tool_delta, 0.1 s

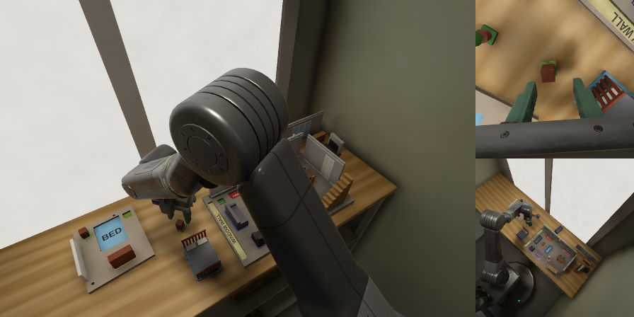R -184 655 424, 0 100 0, 96 0 -29, 46. Base. Camera 731, -1 70 71, 100 2 0

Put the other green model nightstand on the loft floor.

R503491534500500500500 B500500500
